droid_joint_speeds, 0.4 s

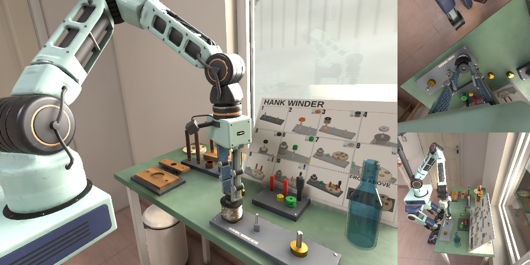R joints -21 41 -73 126 53 53 121, 334 -231 877, 1 0 -100, 43 90 0, 29. Torso joints 311. Base. Camera -70 -485 1157, 73 62 -27, 63 -77 -8

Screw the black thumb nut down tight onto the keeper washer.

[0.00, 0.00, 0.00, 0.00, 0.00, 0.00, 0.00, 0.72, 0.000, 0.000, 0.000, 0.000]
